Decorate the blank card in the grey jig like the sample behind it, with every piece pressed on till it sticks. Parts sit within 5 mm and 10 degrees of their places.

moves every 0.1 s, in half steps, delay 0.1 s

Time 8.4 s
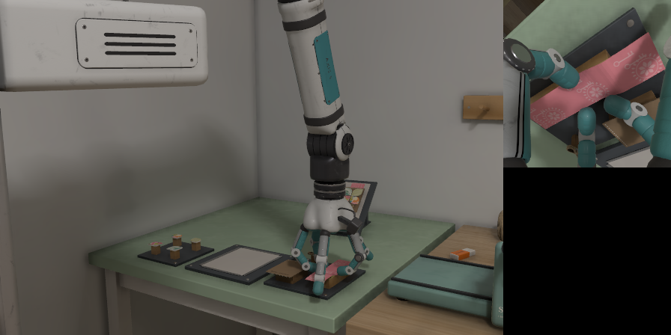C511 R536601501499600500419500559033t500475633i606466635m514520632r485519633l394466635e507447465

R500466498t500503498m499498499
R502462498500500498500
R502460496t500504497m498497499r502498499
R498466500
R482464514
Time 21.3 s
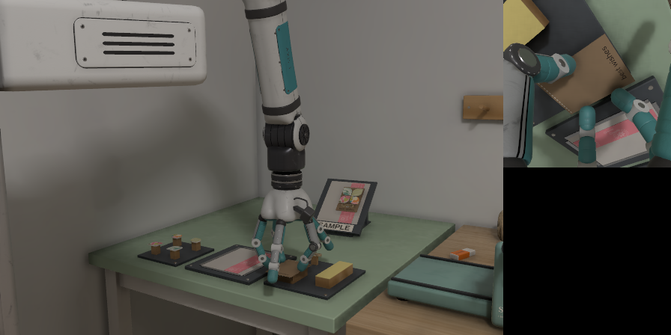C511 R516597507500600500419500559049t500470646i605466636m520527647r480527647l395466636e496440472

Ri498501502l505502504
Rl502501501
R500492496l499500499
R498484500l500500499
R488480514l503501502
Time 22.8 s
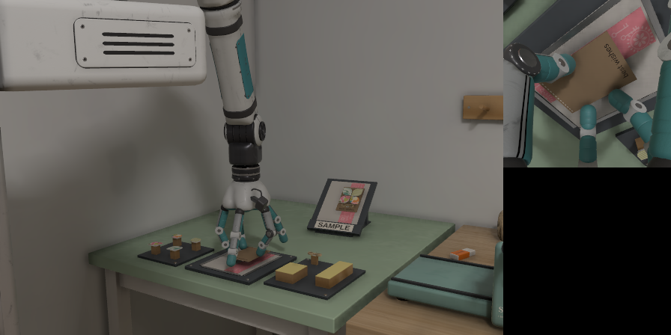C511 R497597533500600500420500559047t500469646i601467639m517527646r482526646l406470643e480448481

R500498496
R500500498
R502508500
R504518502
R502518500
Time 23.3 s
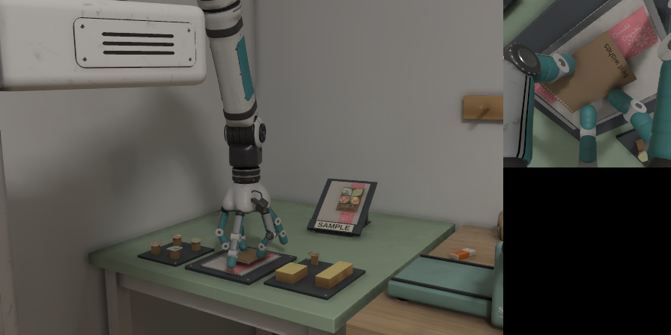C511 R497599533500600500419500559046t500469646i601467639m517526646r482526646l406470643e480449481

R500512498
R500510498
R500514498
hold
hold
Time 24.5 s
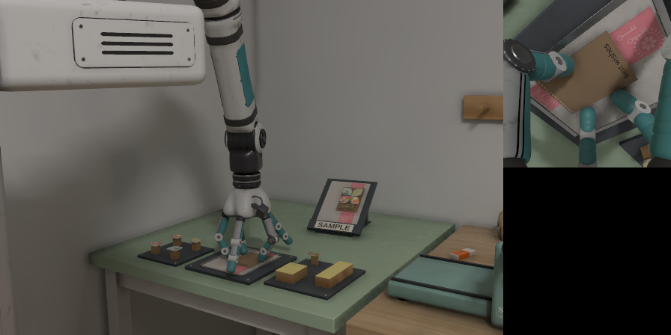C511 R497601533500600500420500560053t500467644i605466636m521529645r480529645l394466635e480453481

Rt500486504m506507502r494506502l496499496
R500508494t500487504i504499497m504506502r495505502l497499497
R498494494t500494502i506498495m503504502r497503502
R496478496t500502500i505499496m499499500r501498500l498499498
R486456506t500506499i499500500m496495499r504495499l502500501
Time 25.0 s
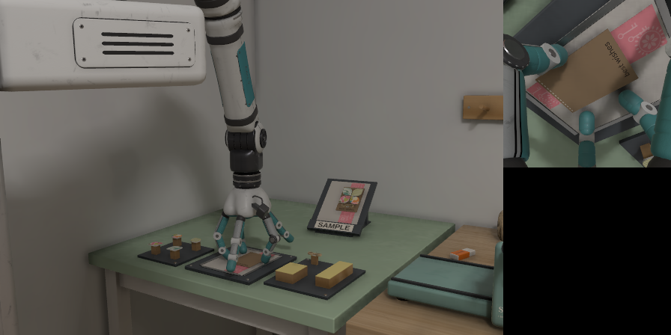C511 R497601534500600500420500559070t500457647i609465633m526535647r474535647l390464632e480452481

R474442516i495502504l504501503
R472452516t500499500i503499497m500501500r500501500l496499496
R478468514t500497501i506498494m501502501l491497492
R488484506i509497492l490497491
Rl494498494
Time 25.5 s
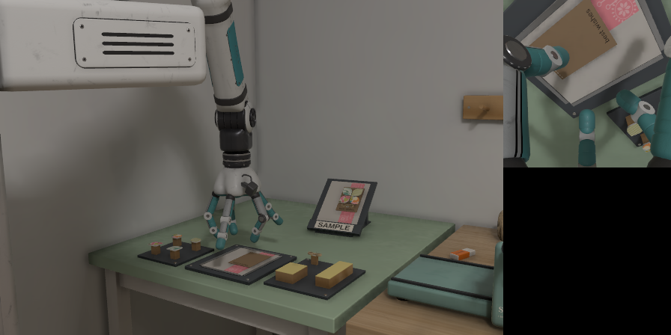C511 R492590537500600500419500559063t500460646i608465634m523532646r477532646l392465634e476443481

Ri504499496l499500498
R500498498
hold
Rt500493502m504506502r496506503l500500501
Rt500480504m511515503r489515504l501500501
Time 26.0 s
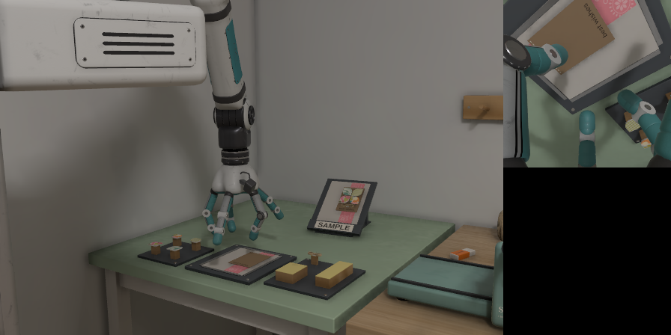C511 R491589538500600500419500559065t500459647i613464629m524533647r476533646l388464629e476443481

Rt500463502m521529502r479528503l500500501
Rt500463499m522530499r480528500
Rt500475497m516522497r484522497
Rt500488497m508512497r491513496
Rt500495498m505507498r494508497
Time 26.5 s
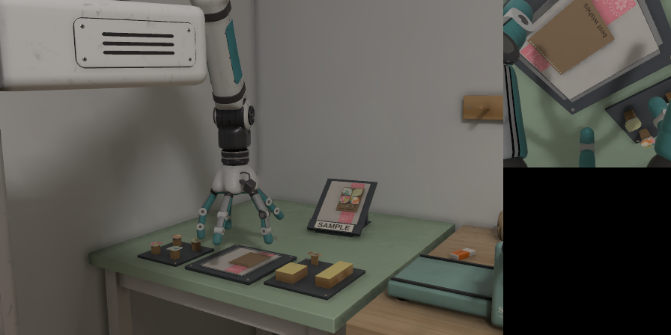C511 R491590538500600500419500559151t500415648i613464629m549567648r452566649l387463629e476443481

Rt500496499
Rr498503499
Rt500497499
R498498498t500503500m499499500r501499500
R490498504500496500500t500507500m497496500r503496500
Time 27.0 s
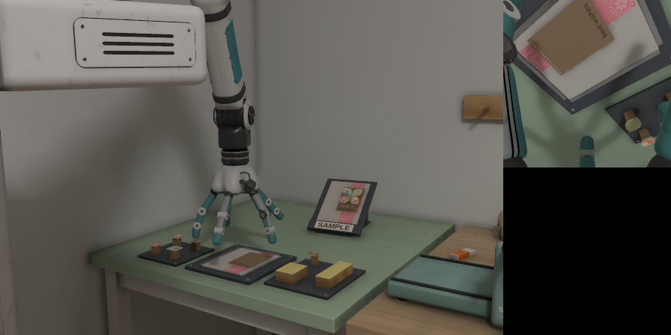C511 R491590538500600500419500559158t500409647i613464629m553573647r447572647l387463629e476443481

R482498510500492500500t500510500m495493500r505493500
R480500512500490500500t500510500m495492500r506492500
R480500514500488500500t500509500m494492500r506492500
R478498514500488500500t500507500m494492500r506492500
R478498512500490500500t500505499m494492499r506491499
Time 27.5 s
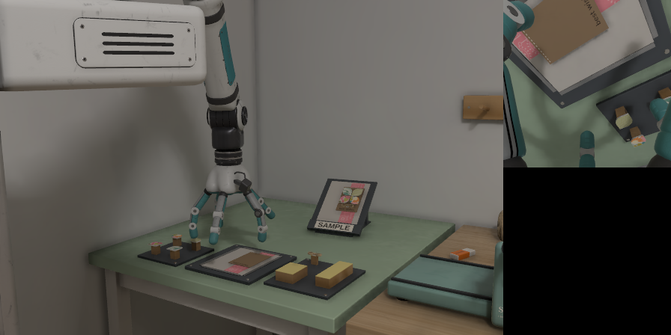C511 R487590541500600500415500552136t500424647i613464629m545562647r455562647l387463629e472445482

R478500512502490500500t500505499m494492499r506491499
R480500512502490500500t500506500m494492500r506491500
R480500512500490500500t500507500m494491500r506491500
R478500514500488500500t500508500m493491500r507491500
R478500514500488500500t500508500m493490500r507491500
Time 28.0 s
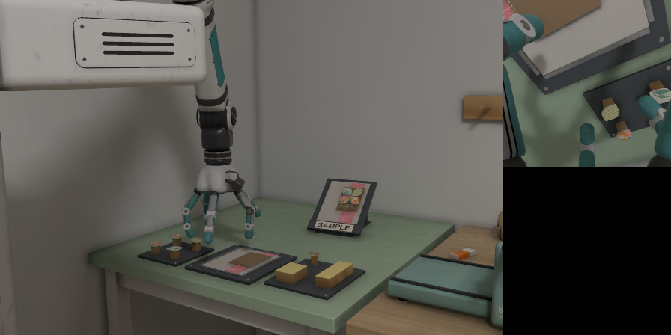C511 R481590545500600500410500543108t500434647i613464629m536549647r465548646l387463629e468447484

R478500512500490500500t500508500m493491500r507491500
R480500514502490500500t500508500m493490500r507491499
R478500512502490500500t500508500m493490495r507490495
R478498512500490500500t500509500m493490491r507491491
R480498514500488500500t500510500m494491488r506491489
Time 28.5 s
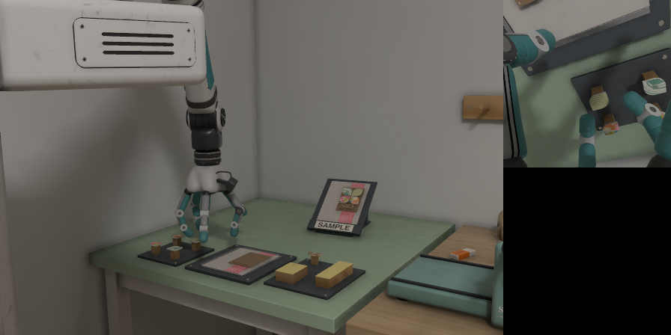C511 R475591549500600500406500535079t500445647i613464629m526536646r474536645l387463629e465449484

R480500514500488500500t500511497m494492491r506492491
R478500512500490500500t500511493m494492495r506492495
R478500512500490500500t500511490m497497498r502497498
R480498514502490500500t500510489m498498499r502497499
R480498514502490500500t500510493m498497500r502497500
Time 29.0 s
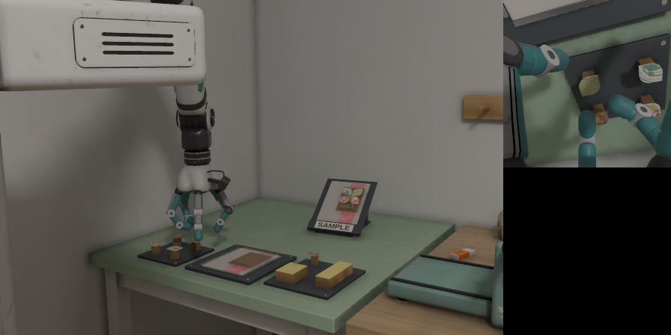C511 R469592554500600500403500524046t500464638i613464629m517523633r483523633l387463629e461453486

R478500512500488500500t500509497m498497500r502497500
R478502512500488500500t500500502i499500501m499498499r501499499
R480500512500490502500t500498501i496501504m498497498r502497498l502501502
R480500512500492502500t500497499i500500501m499499500r501499500l500500499
R478502512500492500500t500502498l499500499
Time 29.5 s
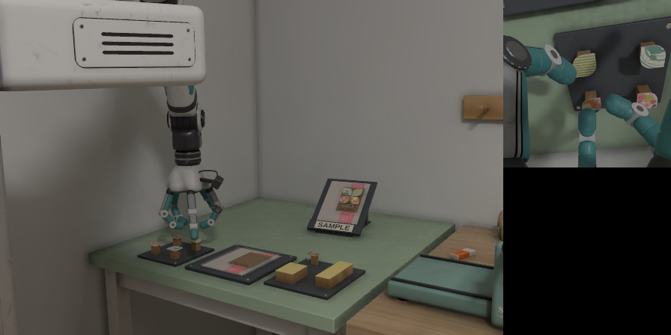C511 R464592558500600500401500514037t500470635i612464630m515520632r485520632l388463630e459456486

R478502512502492500500r499501501
R480502514502492500500t500505498i499500500m499499499r501499499l501500501
R480506512500492500500t500502500i501499499m501500500r499500500l500500501
R480506512500494500500t500501500i502499498m500499500r500499500
R480506512t500502499i501500499m499498499r501498499l503501502
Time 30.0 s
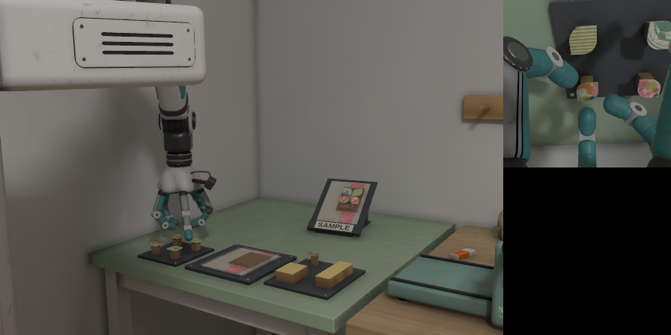C511 R458594562500600500400500506033t500474632i610464632m514519632r486519632l388463629e455462486

R484508508500498500500t500502500i502500498m500501500r500501500l501500500
R490504504l498499498
Ri504499496l496499496
R500496498502500500500
Rl497499497
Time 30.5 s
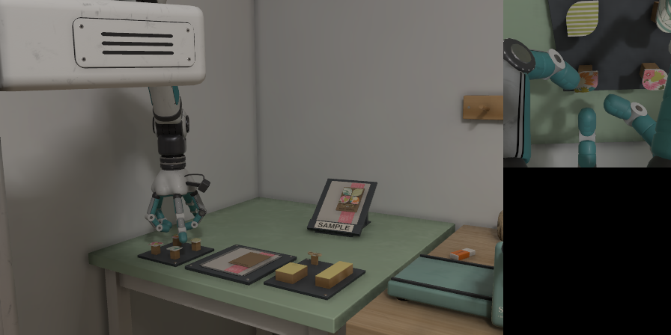C511 R454596564500600499400500505033t500476632i610465632m514520632r486520632l390464632e453467486

Rl498499498
R500498498
R500508498l496499496
R500516498
R500518498
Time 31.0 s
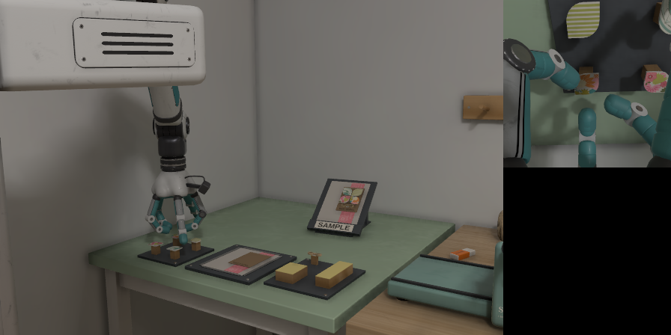C511 R455597564500600500400500505033t500476632i611464631m514520633r486520632l390464632e454467486

R500514498
R500506498
R500500498
hold
Rt500502500i502499498m499498500r501499500l498499498
Rt500505500m497496500r503496500
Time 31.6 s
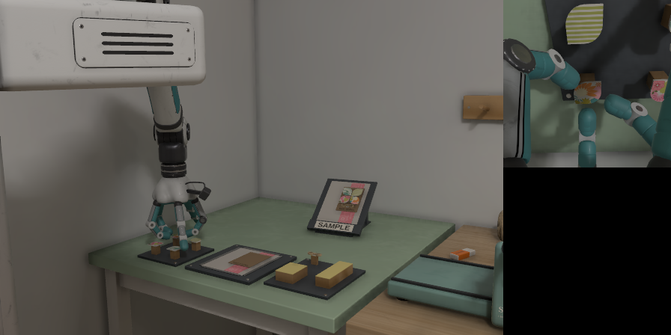C511 R455600565500600500400500505033t500476632i611464631m514520633r486520632l389464631e454472486

Rt500508500m495493500r505493500
Rt500510500m494491500r506491500
Rt500501499m499499499r500499499
Rt500501498i499500501m499499498r500500499l501500501
Ri497501502r500500498l503501502
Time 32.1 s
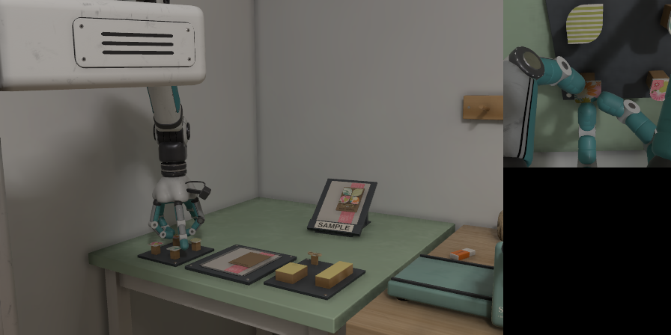C511 R455600565500600500400500505019t500482632i611464631m510515632r489515632l389464631e454472486

Rt500504499i497501503m498497499r502498499l503501503
Ri497501502l503501502
Rt500503499i495502504l505502504
Ri496501503r502497499l504501503
Ri495501503l504502503
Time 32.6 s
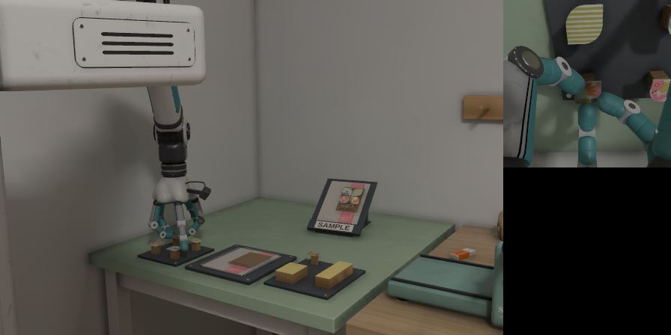C511 R455600565500600500400500505019t500483633i605466636m510514633r490514633l395466636e454472486

R500492496
R502484496
R512474488
R526472474
R553480457500502500500
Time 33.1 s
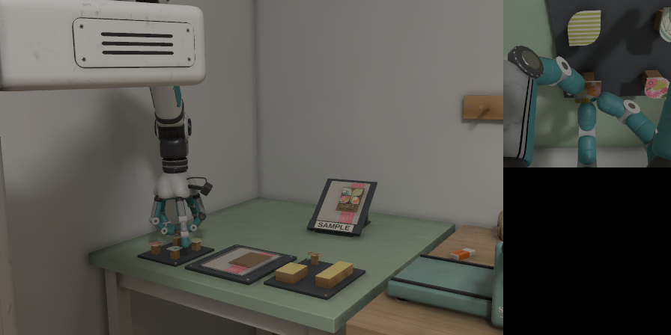C511 R457596563500600500400500505019t500483633i601467638m510514633r490514633l397467637e454467486

R577492437
R593498425
R599500419
R599500417
R597500419
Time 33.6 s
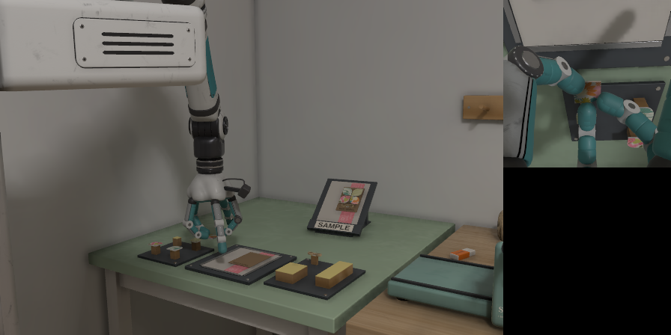C511 R480596545500600500400500505019t500483633i602467638m510514633r490514633l397467637e467452485

R589502427
R575506437
R549514459
R524522478
R508516490
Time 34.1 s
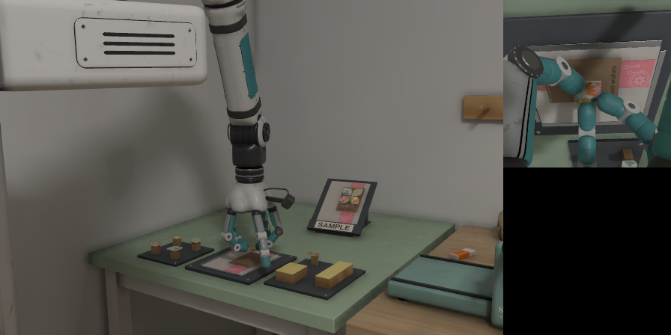C511 R499598529499600500400499505019t500483633i602467638m510514633r490514633l397467637e481447480

R502504496
hold
hold
R500506500
R500514502500498500500
R500514500
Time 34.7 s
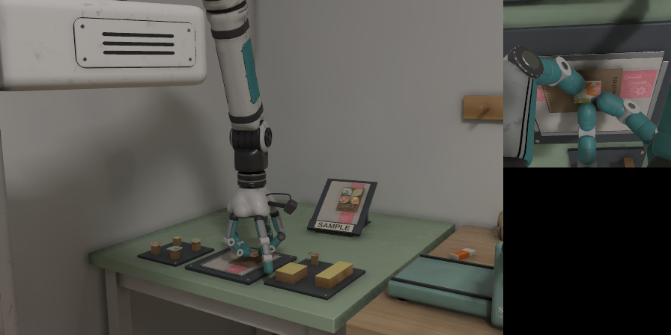C511 R500601529500600500400500505019t500483633i602467638m510514633r490514633l397467637e482450480

R500510498
R500508498
R500506498t500502499m499498499r502498498
R500502498t500501500m500499500r501499500
R500498498t500499500m500501500r499500500
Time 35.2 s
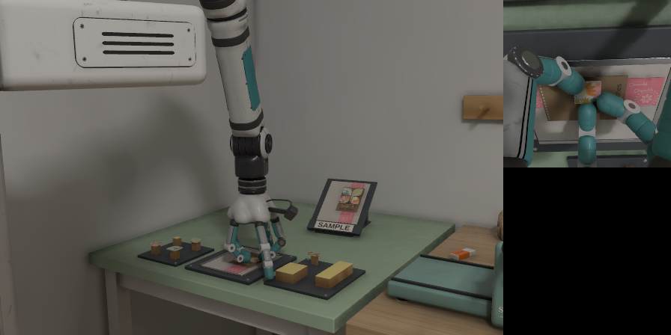C511 R500603529500600500400500504019t500483633i602467638m510514633r490514633l397467637e482453480

Rr499501500
Rt500498500m501501500
Rm501502500r499502500
Rt500497500m502503500r498503500
Rt500497500i505499497l496498497
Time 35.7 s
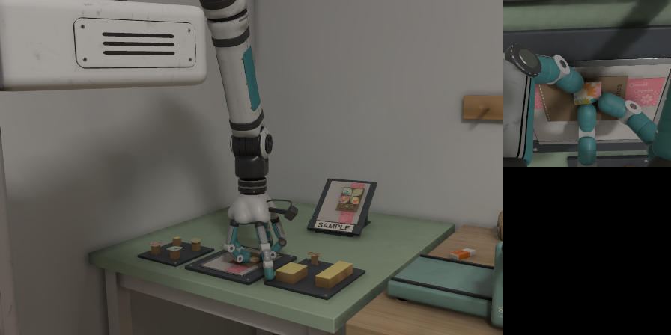C511 R500604529500600500400500504023t500480633i602467638m511516633r488516633l397467637e482453480

Rt500498500i507498495l493497495
R500494498i508498494m501501500l492497494
R500482498t500497500i506498495m502502500r498502500l494498495
R496470500500498500500i505499496m502502500l497499497
R484460510500494500500
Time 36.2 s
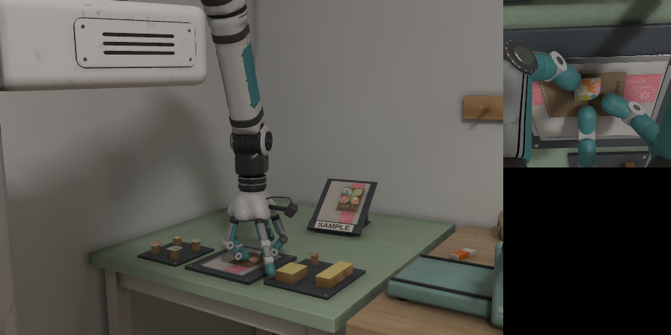C511 R500601529500600500400500504030t500477633i610464631m513518633r486518633l389464631e482451480

R466460524500490500500l498499498
R439472545500484500500l497499497
R419486561500478500500
R411494567500474500500
R411496567502474500500
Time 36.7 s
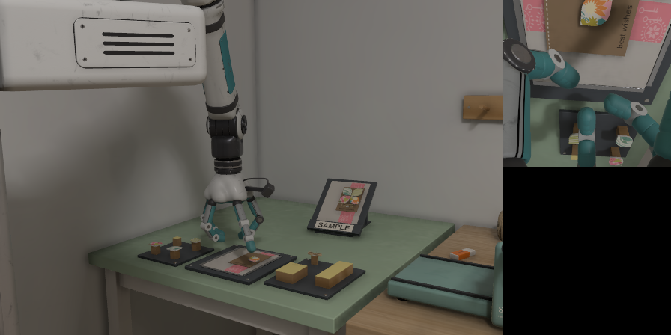C511 R485594541500600499401500489033t500475633i613464629m514520633r485519633l388464630e473448483

R421496557502478500500
R433496547500482502500
R456504533500486502500
R474510518502492500500
R488506506
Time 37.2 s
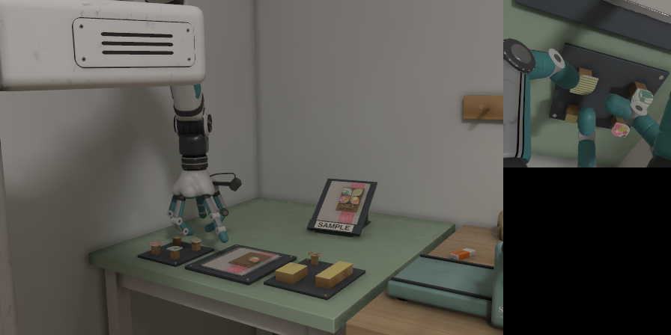C511 R467596555500600500404500471033t500475633i613464629m514520633r485519633l389464630e460458486

hold
hold
R502508500
R502516500
R502518498
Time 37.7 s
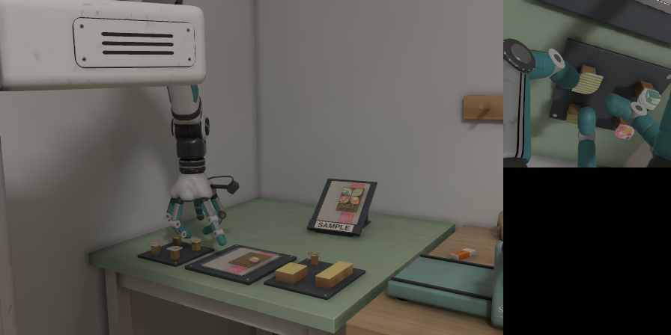C511 R467597556500600500404500471033t500475633i613464629m514520633r485519633l389464630e460459486

R500514498500498500500
hold
R500500496500500500500
Rt500502500m499498500r502498500l499500499
R500498498t500506500m497495500r504496500
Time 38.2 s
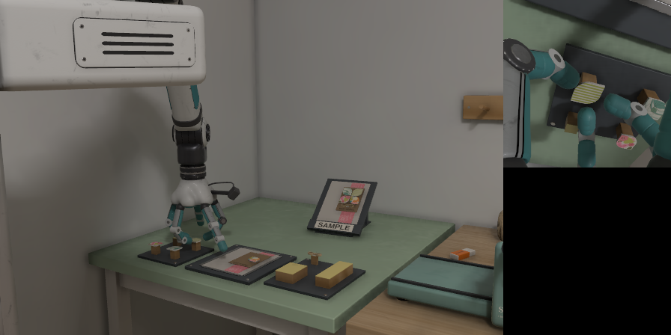C511 R467600556500600500404500471033t500475633i613464629m514520633r485519633l389464631e460462486

Rt500509500m495493500r506493500
Rt500510500m495494500r503495500l498499498
Rt500505499m496496499r503495499
Rt500501498m498498498r501498498
Rt500502497i496501503m498497497r502498497l501500500
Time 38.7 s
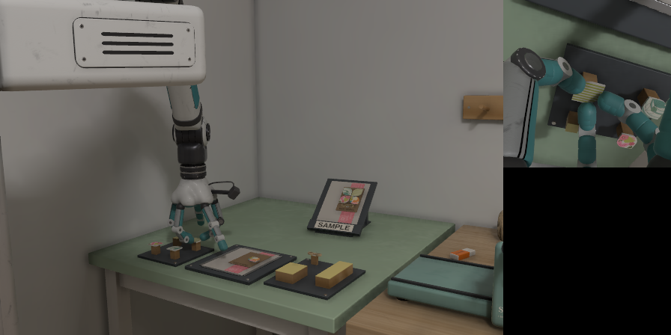C511 R467600556500600500404500471019t500483634i613464629m511515634r490514634l389464631e460462486

Ri495501505l503501502
Rt500502498i494502505m498498498r502499499l503501503
Ri494502505
hold
R500496496i496501503l500500499
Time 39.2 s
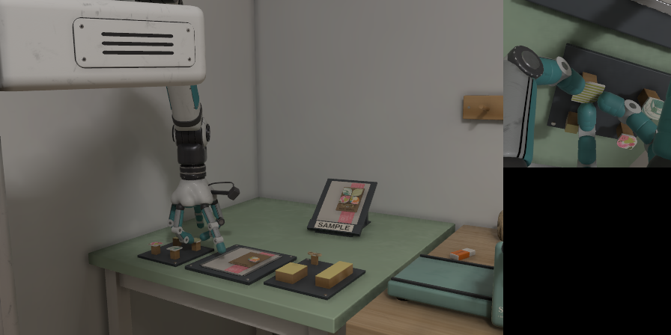C511 R467600556500600500404500471019t500483633i605466635m511514633r490514633l393465635e460463486

R500490496
R502482498500502500500
R508474494500510500500
R516472488500520500500
R528482480500536500500
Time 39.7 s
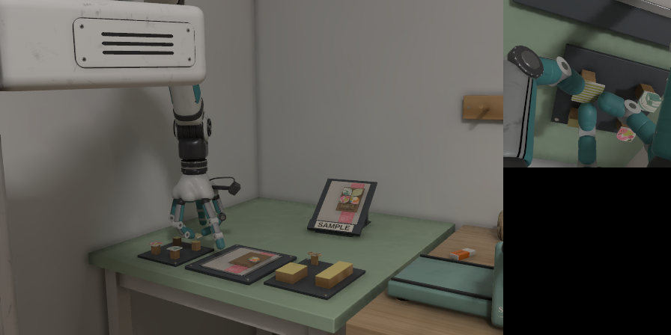C511 R468596555500600500403500476019t500483633i603467638m511515633r490514633l398467638e461459486

R542494473500552500500
R550498469500560500500
R552498469500564500500
R552498467500566500500
R552500465500566500500
